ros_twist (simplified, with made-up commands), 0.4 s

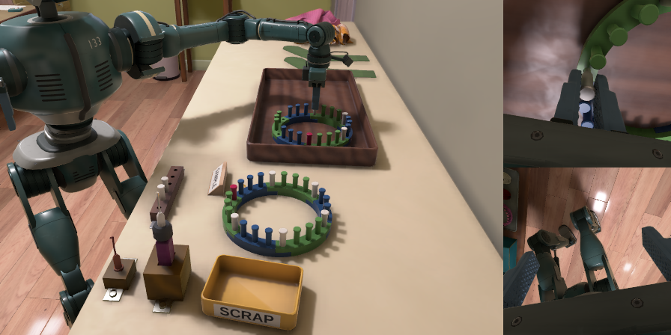R 294 -252 227, 0 0 -100, -28 -96 0, 110. L 364 606 63, 0 0 -100, 63 -78 0, 14. Base. Camera 1136 -317 554, -65 56 -52, 65 76 0

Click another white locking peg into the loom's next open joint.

right_twist: {linear: {x: 0.000, y: 0.000, z: 0.000}, angular: {x: 0.00, y: 0.00, z: 0.00}}
right_gripper: {position: 0.110}
left_twist: {linear: {x: 0.000, y: -0.001, z: -0.014}, angular: {x: 0.00, y: 0.00, z: 0.00}}
left_gripper: {position: 0.000}
cmd_vel: {linear: {x: 0.000, y: 0.000}, angular: {z: 0.000}}
